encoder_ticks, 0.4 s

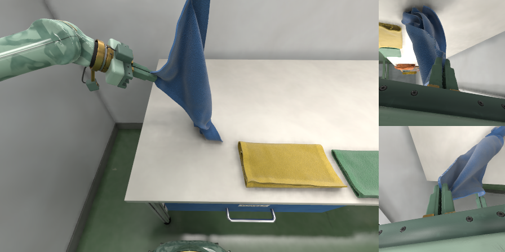R joints 127 10 -85 73 -133 115 115, 586 -25 1237, 52 0 -85, -85 0 -52, 3. L joints 96 52 -86 105 115 -48 -23, 562 111 1044, 34 -71 -61, 94 24 24, 3. Torso joints 293. Base. Head 0 52. Camera 160 0 1321, 62 0 -79, 0 -100 0
3493,2163,1085,2884,538,3353,3358,3,3145,2639,1065,3239,3361,1503,1785,3,293,0,0,2048,2048,2640

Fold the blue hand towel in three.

3531,2193,1085,2882,546,3367,3324,0,3281,2621,1055,3239,3363,1351,1916,5,293,0,0,2048,2046,2640
